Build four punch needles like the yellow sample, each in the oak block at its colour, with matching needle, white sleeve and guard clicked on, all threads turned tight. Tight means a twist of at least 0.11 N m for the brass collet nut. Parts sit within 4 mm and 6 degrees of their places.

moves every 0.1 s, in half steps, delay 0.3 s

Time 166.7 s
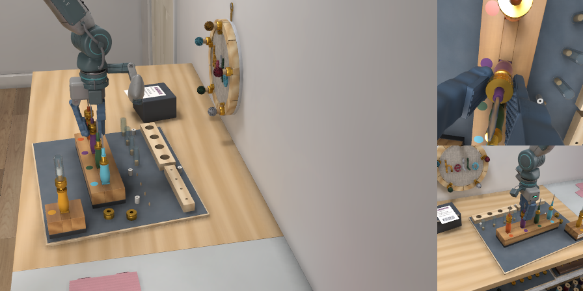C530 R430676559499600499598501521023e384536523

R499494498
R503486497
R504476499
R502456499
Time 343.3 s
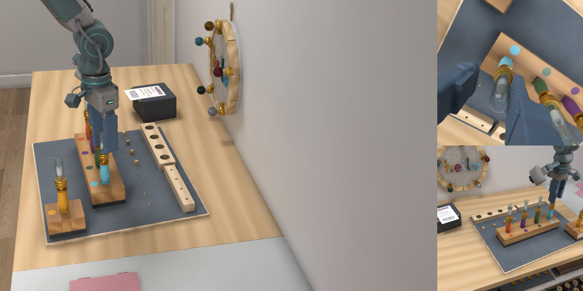C530 R439663525500600500440500580036e382525502

R496422501
R492408500
R478406498
R466414496
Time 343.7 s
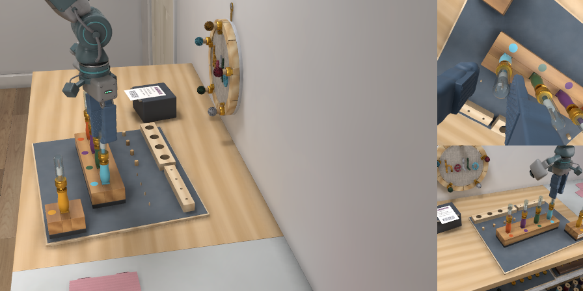C530 R438653526500600500440500580036e374520499

R457432496
R455448497
R459462496
R468474497
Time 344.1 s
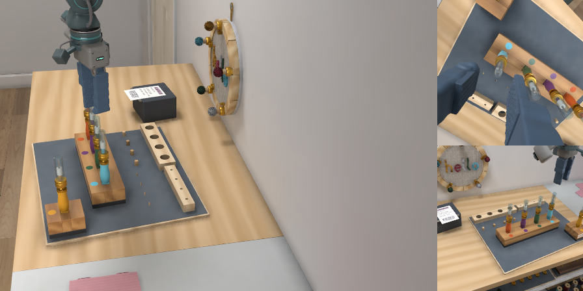C530 R434636526500600500440500580036e364515495

R478488498
R486498498
hold
R496498499
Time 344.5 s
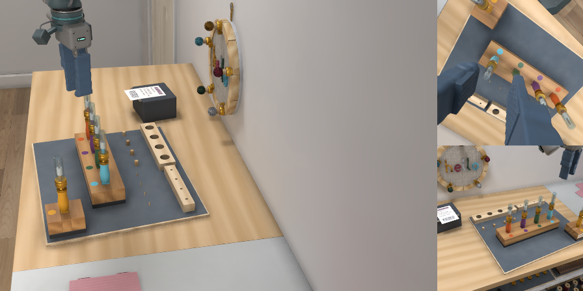C530 R425628525500600500440500580036e353511491

hold
hold
hold
hold
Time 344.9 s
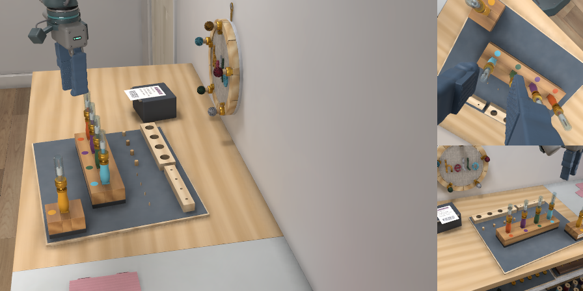C530 R424628525500600500440500580036e353510491

hold
hold
hold
hold
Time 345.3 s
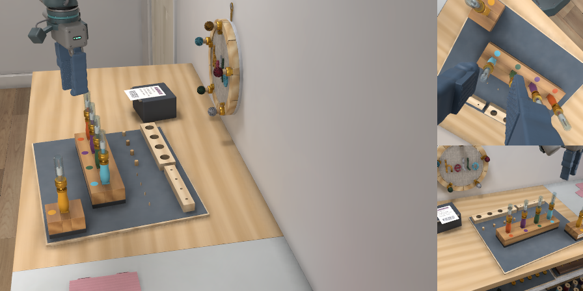C530 R424628525500600500440500580036e353511491

hold
hold
hold
hold
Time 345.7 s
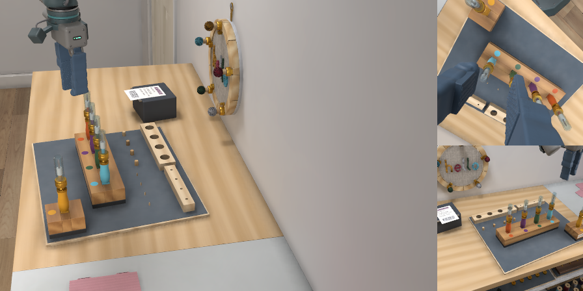C530 R424628525500600500440500580036e353511491

done
